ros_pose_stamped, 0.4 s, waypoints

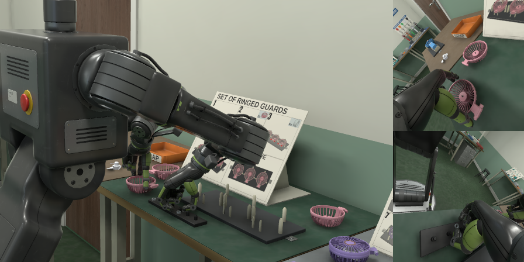R 381 81 13, 1 0 -100, -77 64 -1, 11, tips 18 28 106, 18 65 107, 6 43 74, -10 40 66, -21 39 60. L 405 310 36, 0 0 -100, -31 -95 0, 96, tips 15 12 123, 24 -105 124, 6 -106 125, -10 -40 66, -22 -39 60. Base. Camera -434 -1047 555, 60 77 -22, 80 -60 3
right_pose: {position: {x: 0.3807, y: 0.0814, z: 0.0130}, orientation: {x: -0.424, y: 0.906, z: -0.002, w: 0.002}}
right_gripper: {position: 0.0109}
right_thumb: {thumb_x: 0.0177, thumb_y: 0.0285, thumb_z: 0.1063}
right_index: {index_x: 0.0178, index_y: 0.0654, index_z: 0.1074}
right_middle: {middle_x: 0.0063, middle_y: 0.0433, middle_z: 0.0743}
right_ring: {ring_x: -0.0098, ring_y: 0.0402, ring_z: 0.0663}
right_little: {little_x: -0.0214, little_y: 0.0390, little_z: 0.0599}
left_pose: {position: {x: 0.4052, y: 0.3098, z: 0.0365}, orientation: {x: 0.987, y: -0.159, z: -0.001, w: 0.002}}
left_gripper: {position: 0.0960}
left_thumb: {thumb_x: 0.0151, thumb_y: 0.0123, thumb_z: 0.1230}
left_index: {index_x: 0.0239, index_y: -0.1054, index_z: 0.1244}
left_middle: {middle_x: 0.0060, middle_y: -0.1062, middle_z: 0.1253}
left_ring: {ring_x: -0.0100, ring_y: -0.0397, ring_z: 0.0660}
left_little: {little_x: -0.0216, little_y: -0.0391, little_z: 0.0599}
base: {forward: 0.0000, left: 0.0000, turn_left: 0.000}

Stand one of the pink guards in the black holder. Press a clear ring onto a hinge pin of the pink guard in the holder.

right_pose: {position: {x: 0.3826, y: 0.0810, z: 0.0078}, orientation: {x: -0.427, y: 0.904, z: 0.003, w: 0.001}}
right_thumb: {thumb_x: 0.0180, thumb_y: 0.0287, thumb_z: 0.1065}
right_index: {index_x: 0.0179, index_y: 0.0647, index_z: 0.1077}
right_middle: {middle_x: 0.0066, middle_y: 0.0432, middle_z: 0.0739}
right_ring: {ring_x: -0.0099, ring_y: 0.0401, ring_z: 0.0662}
right_little: {little_x: -0.0211, little_y: 0.0385, little_z: 0.0607}
left_pose: {position: {x: 0.4052, y: 0.3098, z: 0.0365}, orientation: {x: 0.987, y: -0.163, z: 0.000, w: 0.001}}
left_gripper: {position: 0.0895}
left_thumb: {thumb_x: 0.0151, thumb_y: 0.0043, thumb_z: 0.1240}
left_index: {index_x: 0.0239, index_y: -0.0951, index_z: 0.1256}
left_middle: {middle_x: 0.0059, middle_y: -0.0989, middle_z: 0.1253}
left_ring: {ring_x: -0.0100, ring_y: -0.0398, ring_z: 0.0658}
left_little: {little_x: -0.0210, little_y: -0.0391, little_z: 0.0607}
base: {forward: -0.0002, left: -0.0001, turn_left: 0.000}
